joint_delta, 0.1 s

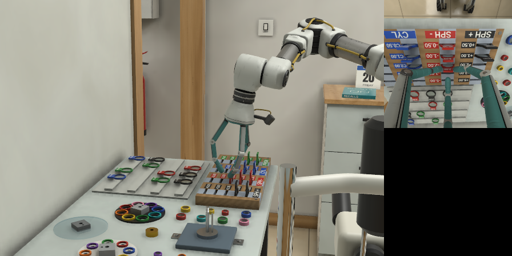R joints 113 40 -109 126 86 -73 22, 544 -87 57, 18 4 -98, 44 89 12, 28, tips 0 -23 199, 18 12 200, -14 8 198. Torso joints 290. Base. Camera 244 1353 542, 26 -93 -24, -96 -27 0

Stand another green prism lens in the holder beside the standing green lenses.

R500500500500500500500505t500500500i502500500m495503501 B500500500
